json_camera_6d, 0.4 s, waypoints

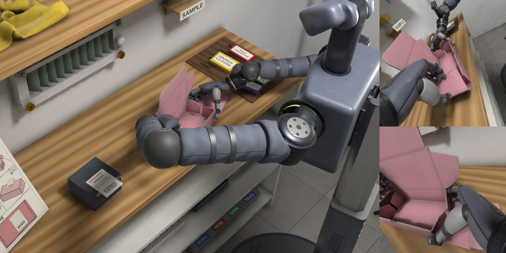R 36 -57 2007, -41 91 -7, -87 -37 32, 96, tips 15 -17 120, 21 113 120, 5 113 122, -12 106 121, -27 104 103. L -62 45 1821, 1 59 80, -38 75 -55, 41, tips 15 -20 124, 21 -76 125, 4 -75 125, -13 -75 121, -28 -77 109. Base. Camera 2268, 5 -71 -70
{"right": {"position": [0.036, -0.057, 2.007], "rotation": [-0.261, -0.189, -0.947, -0.874, -0.370, 0.315], "gripper": 0.096, "thumb": [0.015, -0.017, 0.120], "index": [0.021, 0.113, 0.120], "middle": [0.005, 0.113, 0.122], "ring": [-0.012, 0.106, 0.121], "little": [-0.027, 0.104, 0.103]}, "left": {"position": [-0.062, 0.045, 1.821], "rotation": [0.926, 0.296, -0.234, -0.378, 0.747, -0.547], "gripper": 0.041, "thumb": [0.015, -0.020, 0.124], "index": [0.021, -0.076, 0.125], "middle": [0.004, -0.075, 0.125], "ring": [-0.013, -0.075, 0.121], "little": [-0.028, -0.077, 0.109]}, "base": [0.000, 0.000, 0.000]}

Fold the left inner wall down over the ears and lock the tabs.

{"right": {"position": [0.036, -0.056, 2.005], "rotation": [-0.262, -0.188, -0.947, -0.874, -0.369, 0.315], "gripper": 0.096, "thumb": [0.015, -0.016, 0.120], "index": [0.021, 0.112, 0.121], "middle": [0.005, 0.113, 0.122], "ring": [-0.012, 0.106, 0.121], "little": [-0.027, 0.104, 0.103]}, "left": {"position": [-0.068, 0.064, 1.817], "rotation": [0.952, 0.245, -0.184, -0.286, 0.926, -0.248], "gripper": 0.042, "thumb": [0.015, -0.018, 0.124], "index": [0.021, -0.076, 0.125], "middle": [0.004, -0.076, 0.125], "ring": [-0.013, -0.076, 0.121], "little": [-0.028, -0.077, 0.109]}, "base": [0.000, 0.000, 0.000]}
